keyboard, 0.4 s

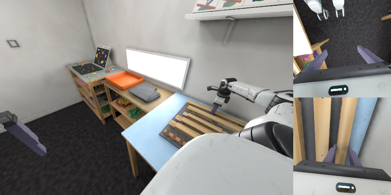R 514 517 555, 11 98 13, 65 -17 74, 45. L -331 265 84, 0 100 0, -71 0 -71, 128. Base. Head -45 35. Camera 1352, 0 57 82, 100 0 0

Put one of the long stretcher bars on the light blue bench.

R> a2 r19 s2 x10
